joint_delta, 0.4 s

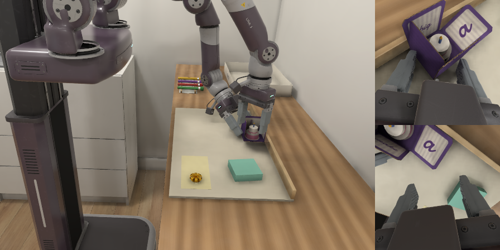R joints -10 61 9 73 -1 36 -33, 541 -104 108, -1 -1 -100, 69 -73 0, 71. L joints -8 69 29 75 -41 -45 5, 550 20 30, 55 -54 -64, -71 -70 -1, 68. Torso joints 812. Base. Camera 330 -944 517, 2 89 -45, 100 1 4

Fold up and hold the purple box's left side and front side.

R593494541540497425656519 L500501500499502501500499 B500500500
